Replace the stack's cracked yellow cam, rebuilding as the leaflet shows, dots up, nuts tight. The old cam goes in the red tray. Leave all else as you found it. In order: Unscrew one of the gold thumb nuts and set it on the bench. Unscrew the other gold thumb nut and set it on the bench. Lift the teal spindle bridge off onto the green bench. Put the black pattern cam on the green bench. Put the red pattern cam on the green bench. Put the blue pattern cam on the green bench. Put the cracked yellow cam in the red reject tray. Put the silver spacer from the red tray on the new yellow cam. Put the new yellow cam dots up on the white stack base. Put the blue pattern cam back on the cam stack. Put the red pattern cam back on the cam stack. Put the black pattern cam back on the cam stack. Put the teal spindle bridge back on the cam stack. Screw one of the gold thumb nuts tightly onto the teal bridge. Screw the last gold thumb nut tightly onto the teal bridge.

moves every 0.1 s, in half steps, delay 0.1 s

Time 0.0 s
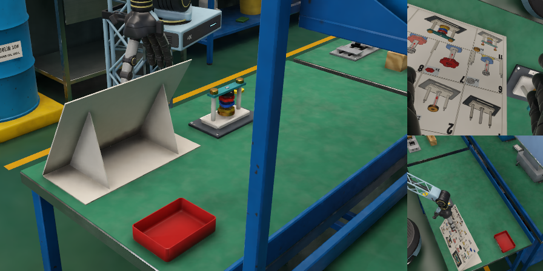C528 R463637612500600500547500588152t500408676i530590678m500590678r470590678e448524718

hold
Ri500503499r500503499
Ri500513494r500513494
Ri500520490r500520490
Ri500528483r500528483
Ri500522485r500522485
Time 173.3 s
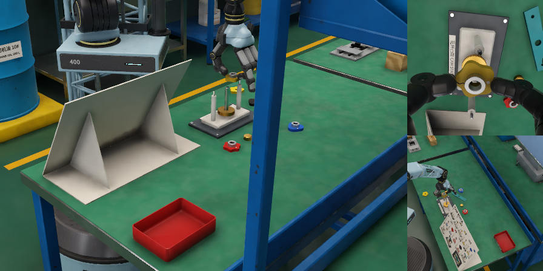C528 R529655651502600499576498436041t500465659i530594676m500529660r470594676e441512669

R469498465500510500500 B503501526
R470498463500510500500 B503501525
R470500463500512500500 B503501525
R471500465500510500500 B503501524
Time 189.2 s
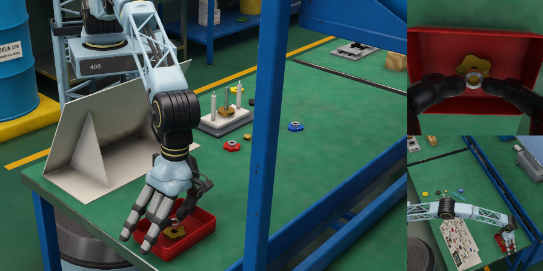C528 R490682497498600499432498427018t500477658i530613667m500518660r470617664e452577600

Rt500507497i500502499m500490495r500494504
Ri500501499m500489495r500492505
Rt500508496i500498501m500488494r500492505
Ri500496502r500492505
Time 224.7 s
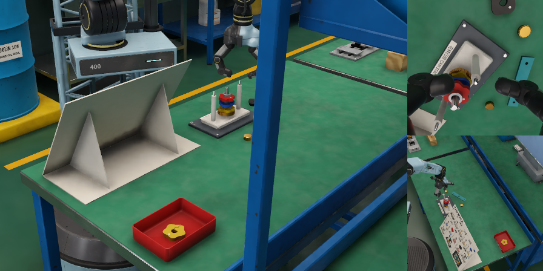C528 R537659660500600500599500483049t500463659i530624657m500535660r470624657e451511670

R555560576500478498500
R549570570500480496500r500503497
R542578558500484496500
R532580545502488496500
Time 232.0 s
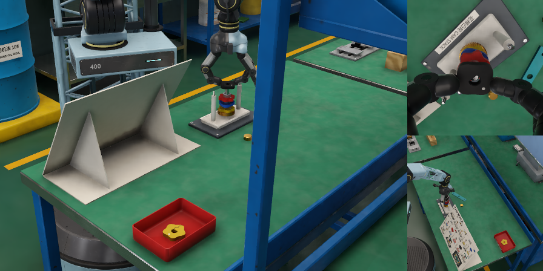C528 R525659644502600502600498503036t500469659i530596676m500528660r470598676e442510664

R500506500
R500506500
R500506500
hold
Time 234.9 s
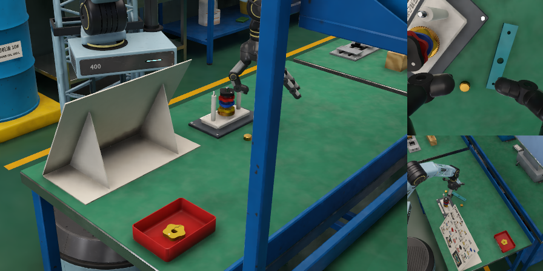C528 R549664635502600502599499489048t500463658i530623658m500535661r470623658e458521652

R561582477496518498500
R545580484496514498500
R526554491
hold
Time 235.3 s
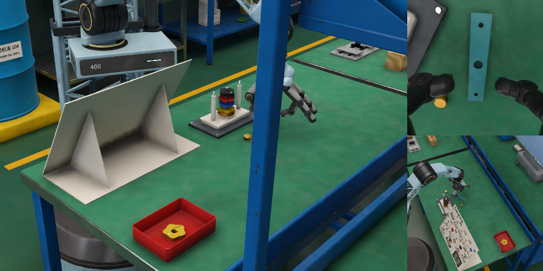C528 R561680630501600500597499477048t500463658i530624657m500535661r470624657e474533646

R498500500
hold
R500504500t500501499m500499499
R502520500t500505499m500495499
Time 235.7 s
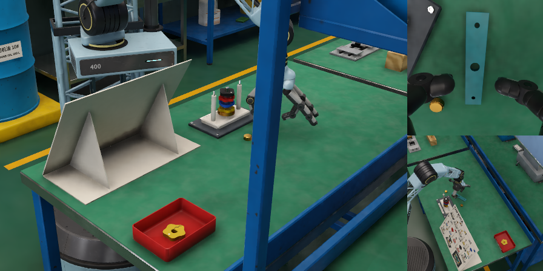C528 R561681630502600500597498477048t500463658i530624657m500535661r470624657e476534645

R504538502
R504544502m500495500
R500536500t500503500
R498522500t500504499i500499501m500495498r500499502
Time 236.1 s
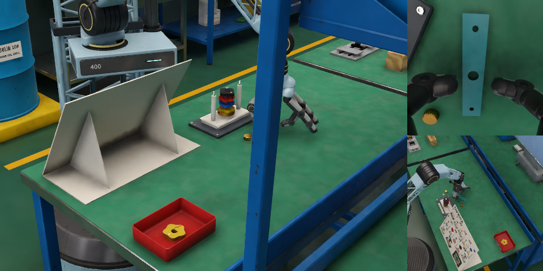C528 R562688630502600500597498477039t500467658i530624657m500529660r470624657e479537644

R498516500t500501500i500501500m500499500r500501500
Rt500503499i500498501m500494498r500498502
R500502500t500500501i500500499m500501501r500499500
Ri500501499m500502501r500500499
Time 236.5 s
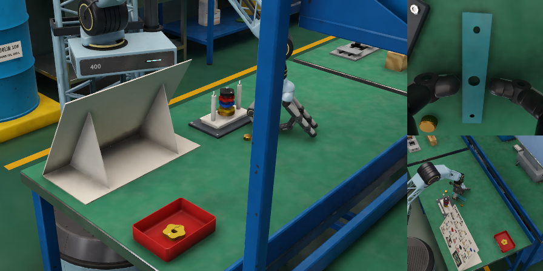C528 R562691630502600500597498477032t500470657i530622659m500525659r470623659e480539643

Rr500503497
Rt500502500i500504496m500499501
Rt500505500i500503497m500494500
Rt500509500m500491500
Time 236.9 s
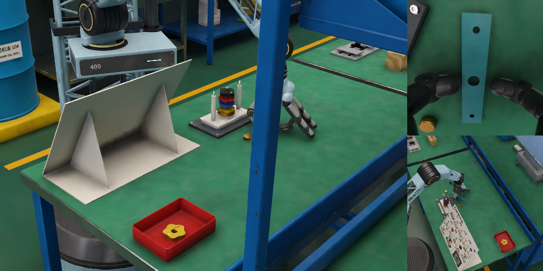C528 R562691630502600500597498477034t500470658i530622660m500527660r470620661e480539643

Rt500510500m500495500
Rt500499500m500495500
Rt500499498i500503497m500495497
Rt500499498i500501499m500494497r500502498
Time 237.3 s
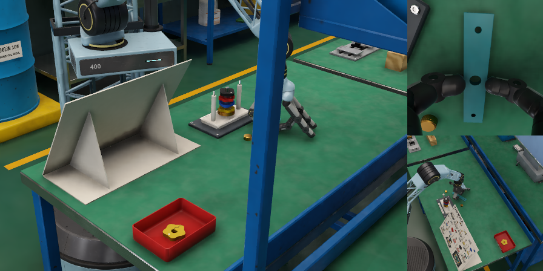C528 R562691630502600499597498477023t500475659i530621660m500521660r470620661e480539643

Rt500502498m500495498r500501499
R498498500t500503499i500500499
R498492500t500504499i500500499m500494499r500501499
R500484500t500505499i500500499m500493498r500501499
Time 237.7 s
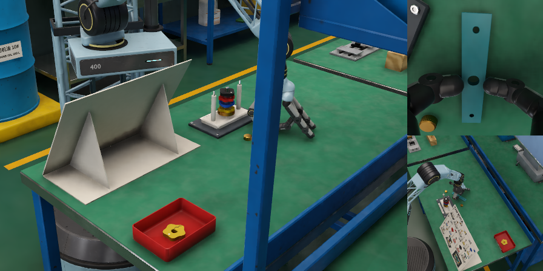C528 R562691630502600500597498477022t500474658i530618663m500520660r470618663e480539643

R500472500t500506498i500502499m500492497r500501499
R496460500500502500500i500503498m500491496r500501499
R486436505500512500500t500507497i500503498m500490495e465464517
R474414509500522500500t500508497m500489495r500502499
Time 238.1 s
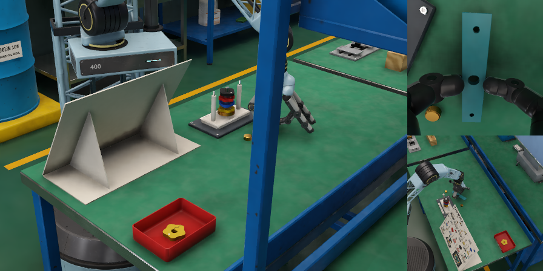C528 R561684630502600499597498476022t500475658i530617664m500520661r470615665e478536645

R462402512500532500500t500508496i500499501m500488494
R454406512500536500500
R446412510502536500500t500509496i500498501m500486493r500499500
R434420511502536502500t500509495i500498502r500497502
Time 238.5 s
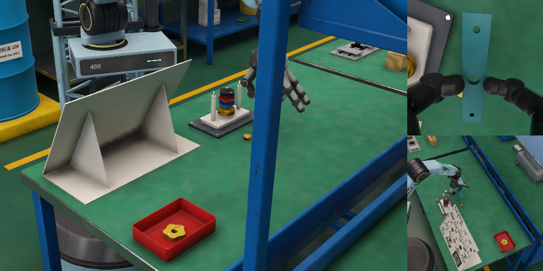C528 R554666633503600498589497455022t500475658i530617664m500520661r470616664e467524654

R427428517502532502500t500510495m500485492r500496503
R419440523500528502500i500501499m500484492r500493504
R415458528500524502500
R419472525502520502500t500511494i500498502m500482490r500495503
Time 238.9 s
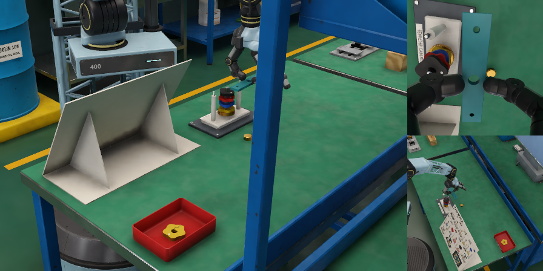C528 R538652637503600498577497436022t500475659i530614666m500520661r470610668e453512667

R449488516t500512494i500495503r500495503
R480496505i500496503m500481490r500495503
Rt500513493i500499500m500480489r500495503
R502500500
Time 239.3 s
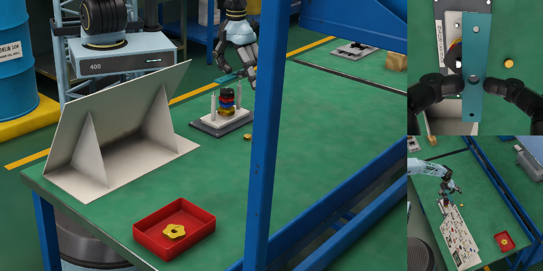C528 R530650639502600498573497431022t500475659i530607671m500520661r470604672e445507675

R496502504i500503498m500479488r500496502
R481516515502500498500
R467532523504500498500t500515492i500503498m500478487r500496502
R471538521
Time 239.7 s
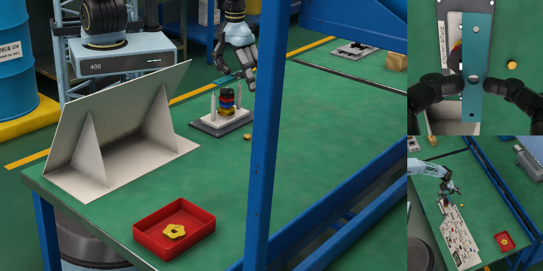C528 R527652641502600500573498431022t500475659i530609670m500520661r470600674e445507675

R485534513t500516491m500477486r500497502
R496522504
Ri500501499m500476486r500497501
hold
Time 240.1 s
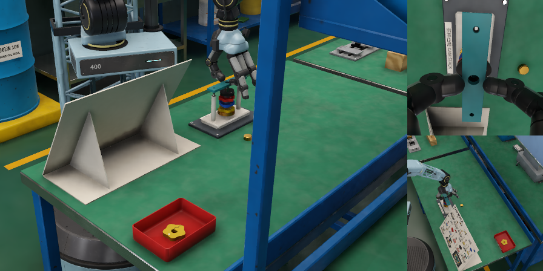C528 R524658644503600500573498431022t500475659i530607671m500520661r470597676e446508674

hold
R500502500500500502500
R500506500500500504500
R500510500
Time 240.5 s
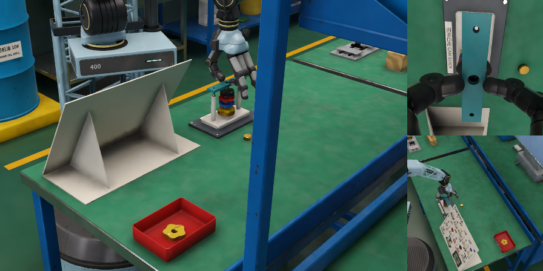C528 R524658644502600500573499431022t500475659i530604673m500520661r470595676e446508674

R500510500
R500508500
R500508500
hold
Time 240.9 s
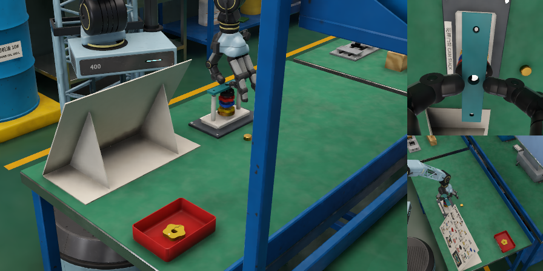C528 R525660644501600501573500431022t500475659i530604673m500520661r470595676e448509672

hold
hold
R500506500
R500512500
R500512500
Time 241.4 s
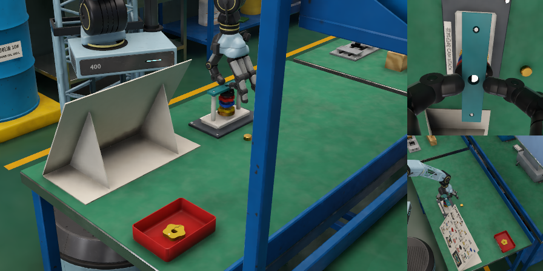C528 R525661644501600500573500431022t500475659i530604673m500520661r470595676e448509672

R500508500
hold
hold
R500504500t500508496i500502499m500487494
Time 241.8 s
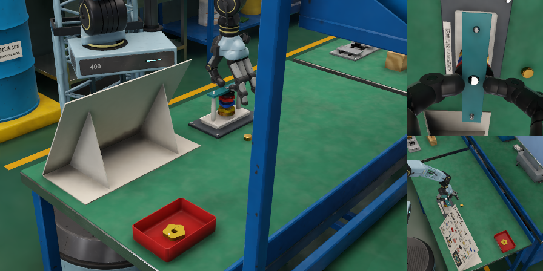C528 R525662644501600500573500431022t500475659i530604673m500520661r470595676e449510671

Rt500501500i500501500m500499500
Rt500499500m500501500
Rt500499500
R500502500t500498500i500499501m500502500
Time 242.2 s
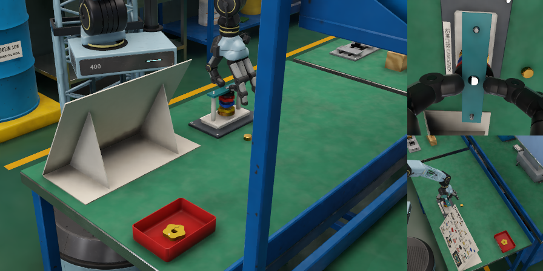C528 R525663644501600500573500431022t500474659i530604673m500520660r470595676e449510671

R500496500t500498500i500501499m500502500r500502499
R500480498t500494500i500503498m500507500r500505497
R504466492500496500500t500493500i500512492m500508500r500516492
R522468461500482500500t500496500i500514490r500517490
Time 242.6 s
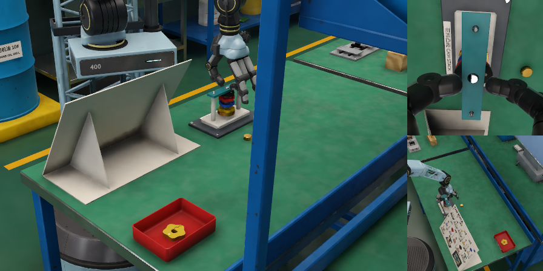C528 R525660643501600500573500431030t500471659i530605672m500524660r470598674e449509672

R543486428500464500500i500514489m500503500r500520487
R554516408500446498500i500510492r500515489e524542413
R550542410500438498500t500501500i500509492r500511492e528554397
R541564420498434498500i500508493r500506495
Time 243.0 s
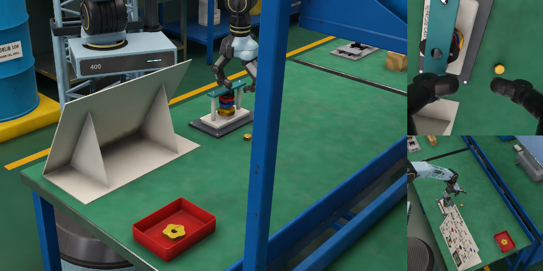C528 R533659629501600501589499455038t500468658i530619662m500529660r470621660e450513663

R533582429498438498500i500505496
R526592445498446496500i500505496
R518590457500458496500r500502498
R509558478498474498500i500501499r500503497
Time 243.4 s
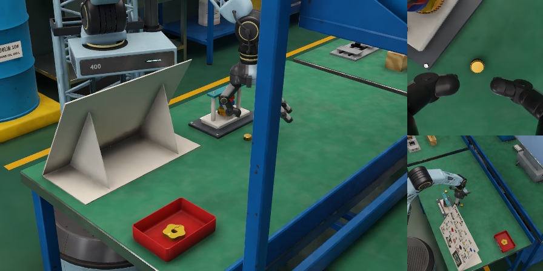C528 R540676616502600502600498495037t500469658i530624657m500529660r470622659e457526642

R502524494i500501499
R500500502
hold
hold
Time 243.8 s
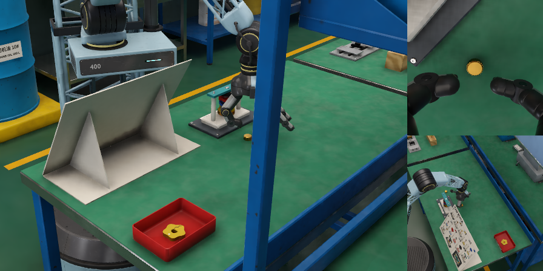C528 R540681614502600501600498502037t500469658i530623658m500529660r470622659e459531637

hold
R502522502t500501499i500501499m500497499r500502498
R504544502t500506497i500499501m500490496r500500499
R502552502t500502499i500501499m500497499r500503498
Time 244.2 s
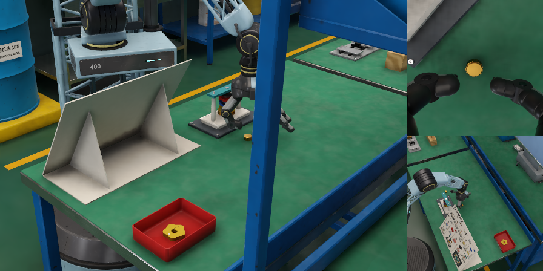C528 R541684614503600501600497502035t500469658i530623659m500528660r470622660e460532637

R500540502t500507498i500499501m500491497r500501499
R498526502t500499501i500502498m500504502r500505496
R500518500i500503497r500505496
Ri500503497
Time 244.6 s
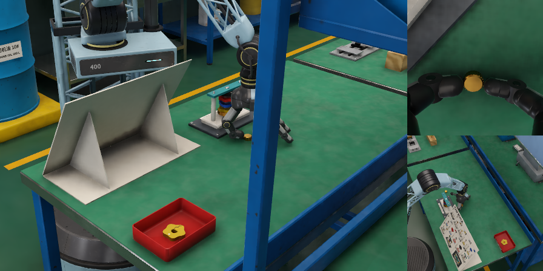C528 R541691614502600501600498502026t500473657i530622659m500523659r470621660e464536634

R500502500r500503497
Ri500504496r500501499
Ri500504496
Rt500502501i500503497m500498500
R498502500t500505501m500495500
hold
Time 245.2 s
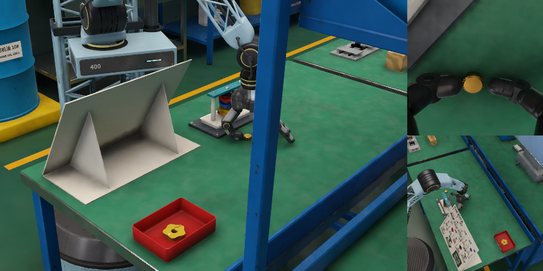C528 R541692614502600501600498502031t500472657i530622660m500526660r470625657e465537634

Rm500495500
R500502498t500503500m500495500
Rt500499500i500503497m500498499
Rt500502498i500501499m500493496r500495504
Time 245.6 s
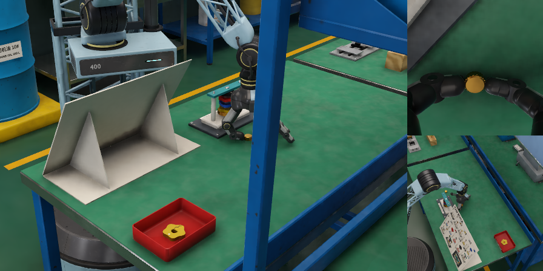C528 R541692614502600501600498502022t500476658i530621660m500521660r470625657e465537634

R500502500t500505497i500497502m500489494r500493506
Rt500507497i500494505m500487494r500493506
Rt500508497i500493505m500487494r500492506
R498500500i500493505m500487495r500492506
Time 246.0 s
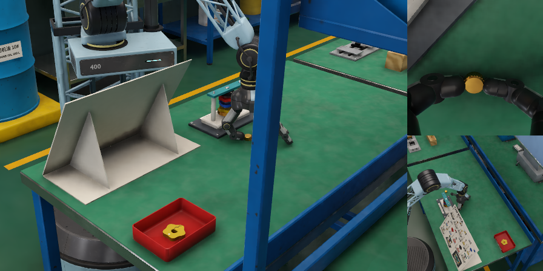C528 R541692614503600501600497502020t500476657i530617664m500519659r470619662e465537634

R498492500t500509497i500493505r500492506
R498482500i500492505r500492505
R496468500i500492505r500492505
R492452504i500493504r500492505
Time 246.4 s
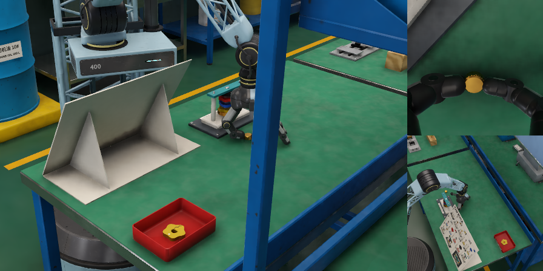C528 R541690614503600501600497502019t500477657i530610668m500519660r470611668e464536634

R481428513500496500500i500493504m500487493r500492505
R469408521500492500500i500493504r500492505e437446537
R455400524500488500500e426440543
R443406528502484500500e424440551
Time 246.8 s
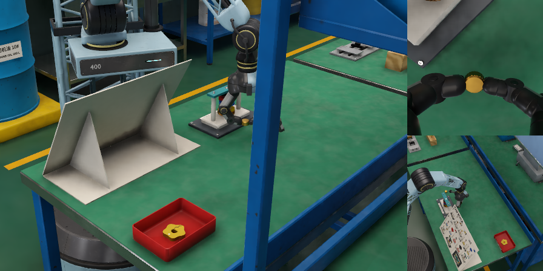C528 R537677616503600500600497505019t500477657i530602673m500519660r470601674e455527640

R435418537502486500500e427442563
R428430543502490502500i500498500r500500499
R422446549
R426462547i500498501
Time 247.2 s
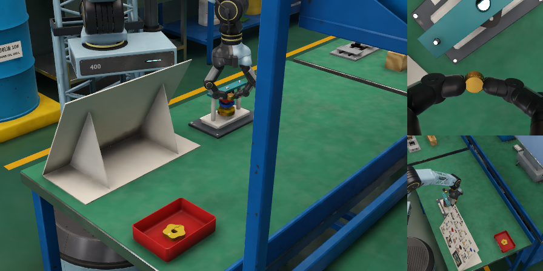C528 R525660623503600501599497514019t500477657i530599675m500519660r470598675e440515653

R451480532i500497501r500497501
hold
hold
R500502500
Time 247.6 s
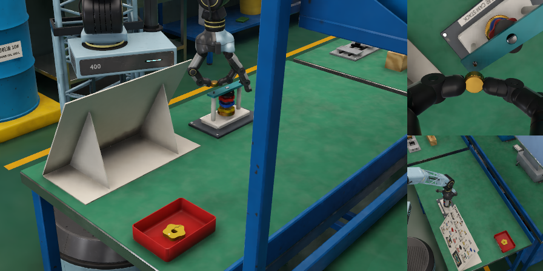C528 R514655630503600501599497515019t500477657i530595676m500519660r470596675e433509664

R498500504
R501508512
R503516518
R501520516498500502500
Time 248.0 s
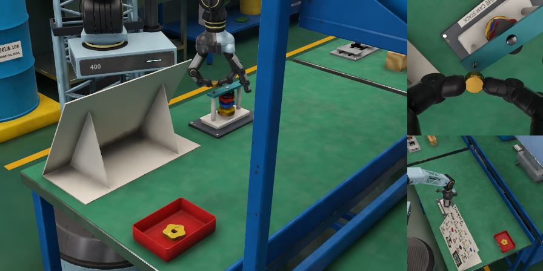C528 R514655631502600501599497515019t500477657i530594676m500519660r470595676e434509664

R500518508
R500510504
R498504500
R498500500
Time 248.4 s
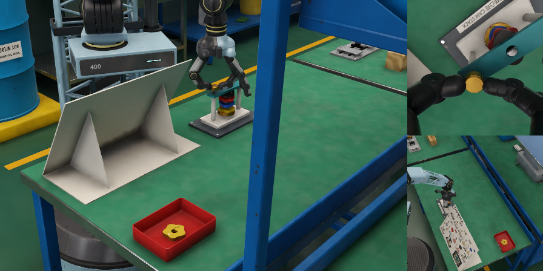C528 R515659633501600501599499515019t500477657i530594676m500519660r470595676e436510663

hold
hold
R500502500
R500506498
R500508498
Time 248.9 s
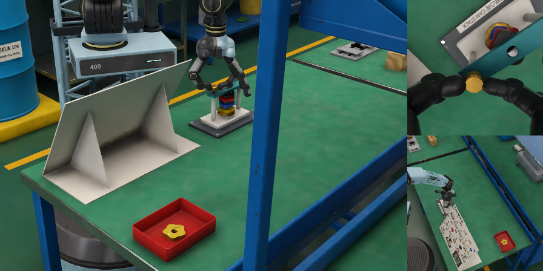C528 R515659633502600501599498515019t500477657i530594676m500519660r470595676e436510663

R500506500
R500504502
R500506502
hold
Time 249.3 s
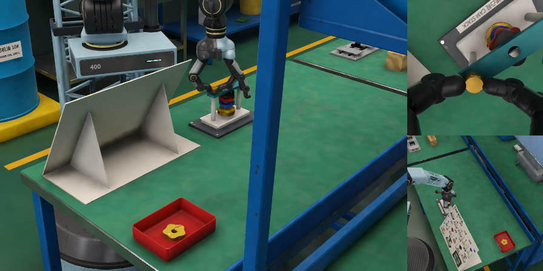C528 R515660633501600501599498515019t500477657i530594676m500519659r470595676e436510662

hold
R502500502
hold
R502500502500506500500
R500500500500538500500
